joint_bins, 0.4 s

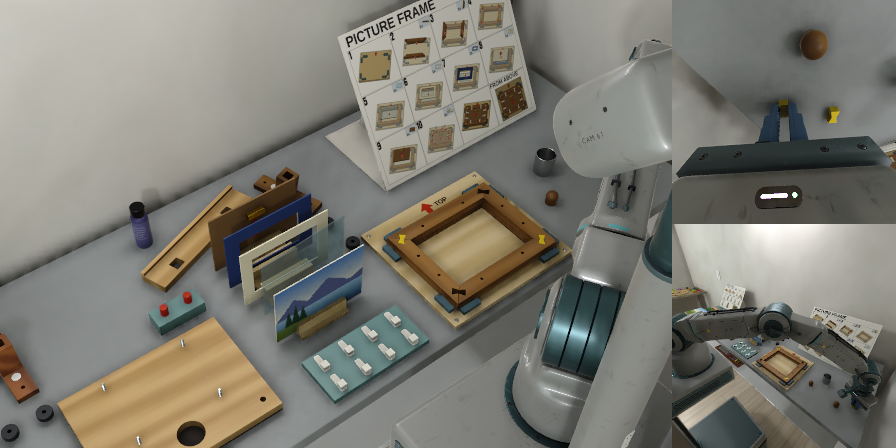R joints 57 72 1 52 6 48 -34, 469 -590 20, 16 -7 -98, 45 89 1, 11. Torso joints 515. Base. Camera -302 643 1224, 55 -40 -73, -58 -81 0

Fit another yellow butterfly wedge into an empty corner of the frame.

126 103 131 154 124 129 118 0 128 128 128 128
